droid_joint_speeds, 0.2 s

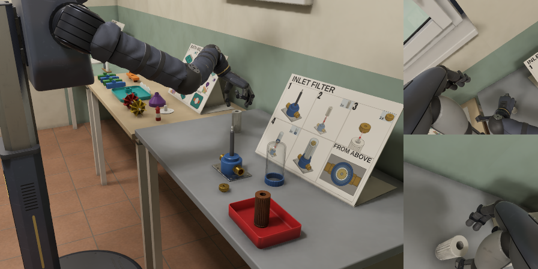R joints 59 7 -62 65 17 -86 76, 674 -63 118, 0 0 -100, 88 -47 0, 54, tips 15 13 124, 24 81 125, 6 81 125, -10 40 66, -22 39 60. L joints 126 -5 -81 54 -96 97 -121, 554 -93 595, 0 0 -100, -100 0 0, 96, tips 15 12 123, 21 -106 124, 4 -106 125, -13 -107 122, -28 -104 102. Torso joints 779. Camera -172 -1296 595, 45 81 -38, 87 -49 -1

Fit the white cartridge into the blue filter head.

[-0.06, -0.02, -0.15, -0.16, 0.00, 0.21, 0.12, 0.44, 0.000, 0.000, 0.000, 0.000, 0.000, 0.000, 0.000, 0.000, 0.000, 0.000, 0.000, 0.000, 0.000, 0.000, 0.000, 0.00, 0.00, 0.00, -0.01, 0.00, 0.00, -0.01, 0.00, 0.000, 0.000, 0.000, 0.000, 0.000, 0.000, 0.000, 0.000, 0.000, 0.000, 0.000, 0.000, 0.000, 0.000, 0.000, -0.004]
